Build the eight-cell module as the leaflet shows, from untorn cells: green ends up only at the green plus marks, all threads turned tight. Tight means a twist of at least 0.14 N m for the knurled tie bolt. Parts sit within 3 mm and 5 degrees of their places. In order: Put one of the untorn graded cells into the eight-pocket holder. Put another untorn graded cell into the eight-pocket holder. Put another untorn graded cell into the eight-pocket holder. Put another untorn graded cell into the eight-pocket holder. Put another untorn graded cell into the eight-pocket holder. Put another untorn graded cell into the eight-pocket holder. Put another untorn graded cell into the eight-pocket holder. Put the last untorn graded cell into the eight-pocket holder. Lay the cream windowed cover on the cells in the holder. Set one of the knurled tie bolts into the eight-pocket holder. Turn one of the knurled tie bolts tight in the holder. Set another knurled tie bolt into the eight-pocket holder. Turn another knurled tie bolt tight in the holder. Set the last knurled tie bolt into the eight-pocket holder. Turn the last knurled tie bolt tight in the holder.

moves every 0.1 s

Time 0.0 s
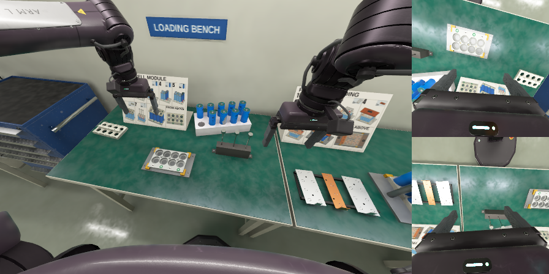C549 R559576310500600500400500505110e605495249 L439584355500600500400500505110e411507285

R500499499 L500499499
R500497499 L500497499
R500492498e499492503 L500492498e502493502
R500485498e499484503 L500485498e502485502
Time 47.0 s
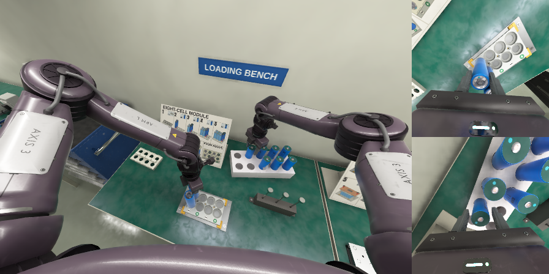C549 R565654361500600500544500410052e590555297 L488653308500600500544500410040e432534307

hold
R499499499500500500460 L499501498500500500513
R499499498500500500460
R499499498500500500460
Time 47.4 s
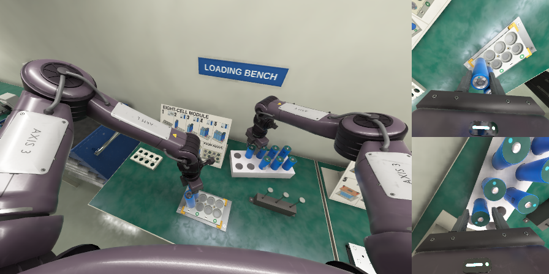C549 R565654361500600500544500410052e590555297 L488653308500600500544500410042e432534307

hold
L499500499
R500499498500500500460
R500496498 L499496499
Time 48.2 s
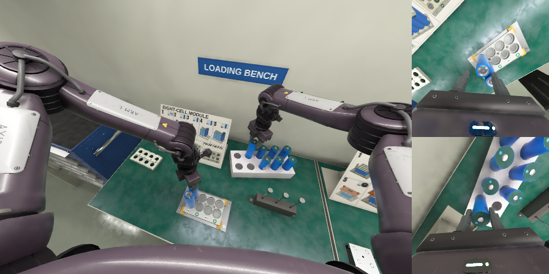C549 R564639361500600500544500410039e592548296 L484640309500600500552500415053e426526303

R486457486500500500500e502469496 L461476513500473500500
R475472475e503476495 L454486516500468500500e456503481
R468489467499500501500e504485495 L451490518500466500500e454512480
R465500464499500502500e503495497 L451490518500465500500e456516478
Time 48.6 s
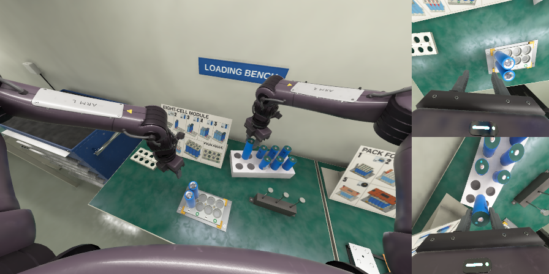C549 R554630350499600499544500410039e596537293 L465633317501600500586499450053e407526294

R464505462499500502500e502502499 L452490517500465501500e461517477
R464505462499500502500e500505501 L453490517500465501500e469511477
R465504462499500502500e497506503 L452490517500466501500
R465504462499500502500e495506504 L454490517500467501500
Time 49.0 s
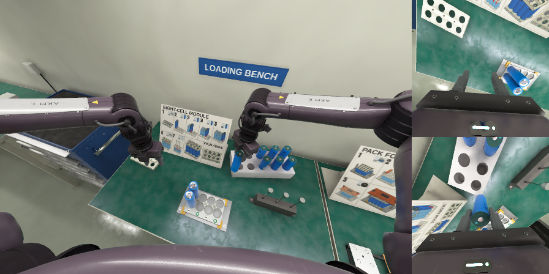C549 R538633334496600499544500410039e597538293 L443629325500600500600500501053e391531283

R465504462499500502500e491506506 L459491515500470501500
R465504463499500502500e490507507 L468493512501476501500
R465505463499500502500e488506508 L482496506501487500500
R466505462498500502500 L495498501500496500500
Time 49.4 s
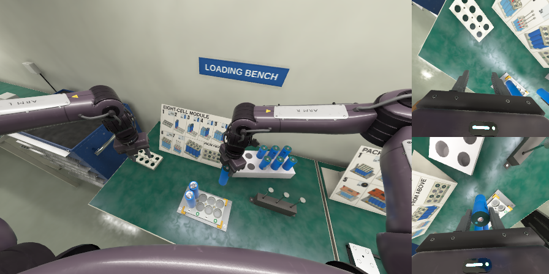C549 R523635318494600497544500410039e593541295 L432627330501600500596499530053e386533277

R466504462499500502500
R466505463499500502500
R465507464499500502500
R466508467499500502500
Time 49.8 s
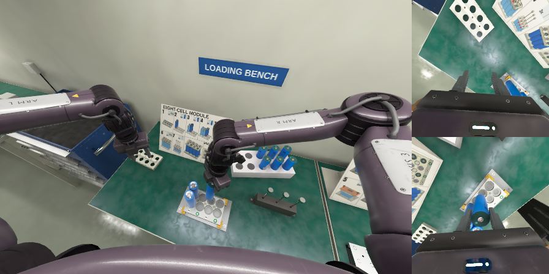C549 R507639303492600496544500410039e584545300 L432626330500600500596500530053e386533277

R470512474
R477514482
R488508491e486504504
R498501497
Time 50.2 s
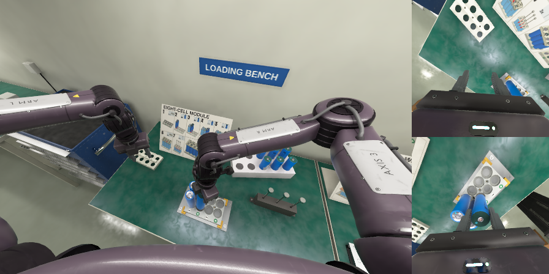C549 R499644296491600496544500410039e574550303 L433627330500600500596500529053e387533277

hold
hold
R501498498500499501500
hold
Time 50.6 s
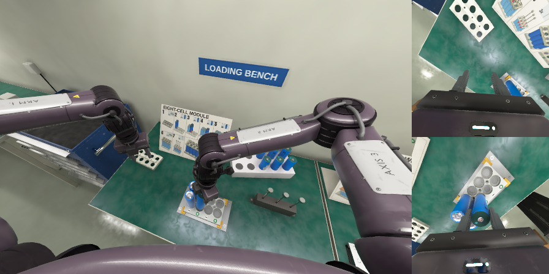C549 R499644296490599495544500410039e574550303 L432627330500600500596500529053e386533277

R500498499
hold
hold
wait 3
R502498499 L502499499
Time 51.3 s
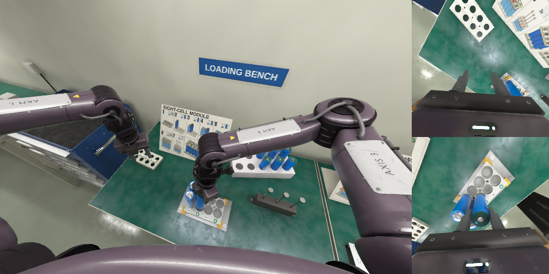C549 R499644297490599495545500410039e574550303 L432627330500600500596500529053e386533277

R503498499 L503500499
hold
hold
hold
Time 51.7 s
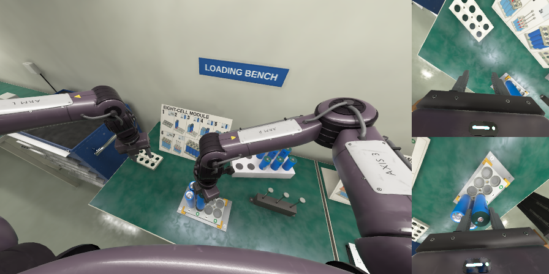C549 R499644297490599495545500410039e575550303 L433627330500600500596500530053e387533278

R499505499500501500500
R498510499
R498511498500501499500
R498508497
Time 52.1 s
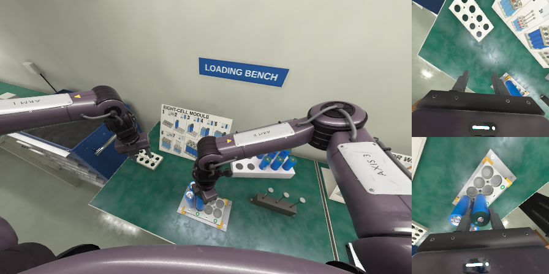C549 R498649296492600496543500410039e573552303 L433627330500600500596500529053e387533278

R499505497
R501502498500500501500
R503501499
R504500500
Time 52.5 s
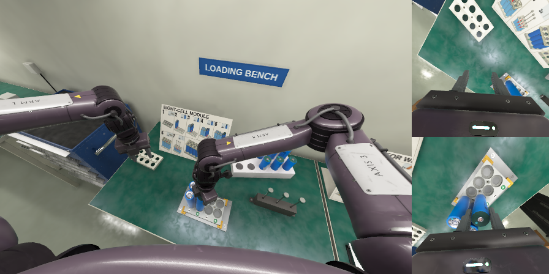C549 R498651296491599496543500410039e573554303 L433627330500600500596500529053e387533278

R504500501
R504500501
R501501499502500498500
R499503498503500495500
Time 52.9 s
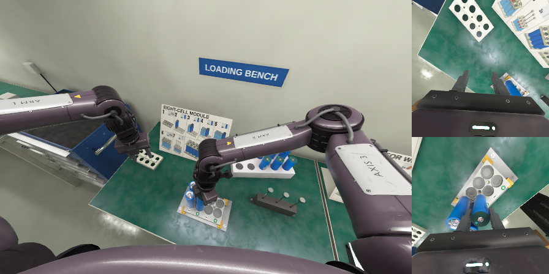C549 R498651297491599495543500410039e573554303 L433627330500600500596500529053e387533278

R497503497503500494500
R496503497503500494500
R497502497503500495500
R498501498502500497500
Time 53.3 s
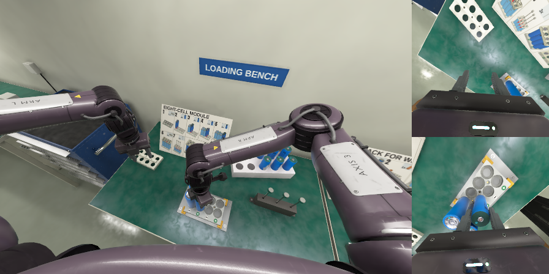C549 R496653295500600499543499410039e564555304 L433627330500600500596500530053e387533278

hold
R501500499501500500500
hold
hold
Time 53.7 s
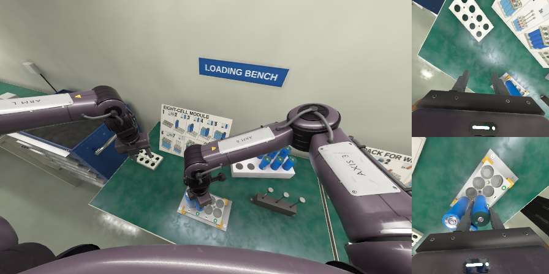C549 R496653295500600500543500410039e563555305 L433627330500600500596500529053e387533278

R501502499500500499513
hold
hold
hold
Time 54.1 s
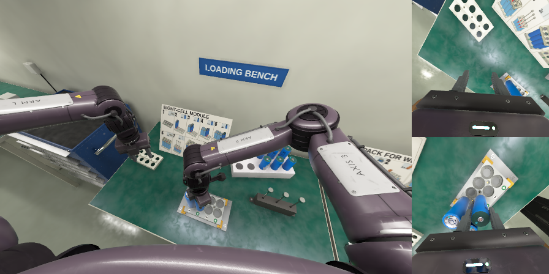C549 R496653296501600500543500410043e562555305 L433627330500600500596500529053e387533278

hold
hold
R500496498 L501498498
R501481498
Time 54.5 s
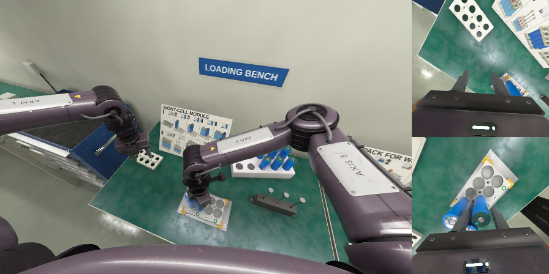C549 R496652295501600500543499410052e562555304 L433627330500600500596500529053e387533278

R503466500e505471500
R513465508e512462498
R524471517e523464495
R535484524e529470492
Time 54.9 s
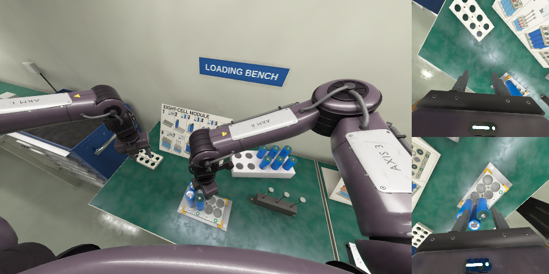C549 R503638301501600500543500410052e568541304 L433627330500600500596500529053e387533278

R541496529e533482491
R543502531
R542502531
R542501530e533502489
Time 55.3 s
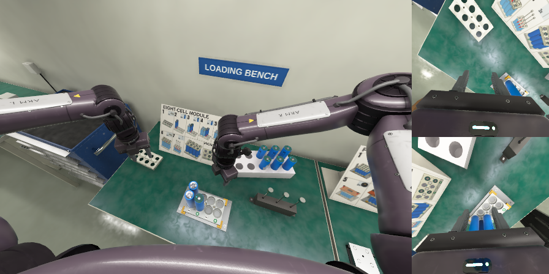C549 R521639315500600500543499410052e583535299 L433627330500600500596500529053e387533277

R542501530
R542502530
R542501531501500500500
R543501531
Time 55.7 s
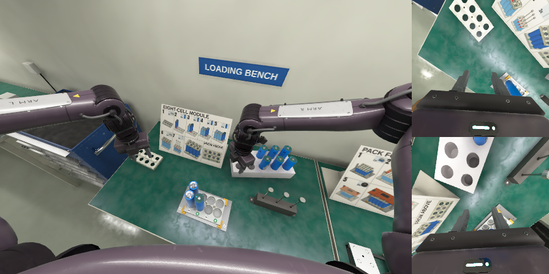C549 R539639329500600500543500410052e594536294 L433626330500600500596500529053e386533277

R543502530
R542502530
R541501531e503499498
R541501531
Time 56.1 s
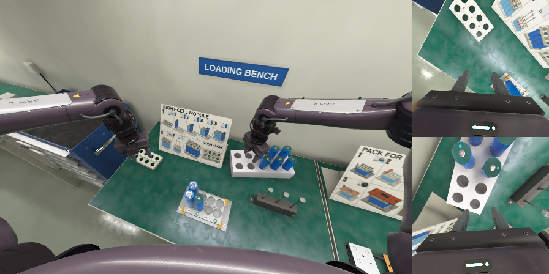C549 R558641343500600500543500410052e599536291 L433626330500600500596500529053e386533277

R542500531e501507501
R542501530e498513504
R541502529
R536501526
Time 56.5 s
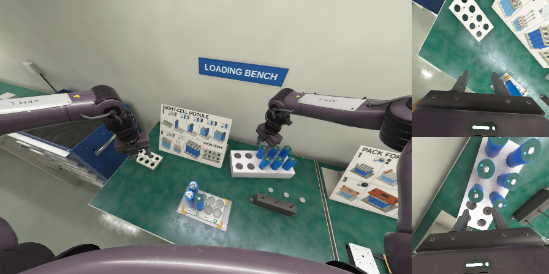C549 R576642357500600500543500410052e599540292 L433627330500600500596500529053e386533277

R529500521
R516500510
R505499502
hold
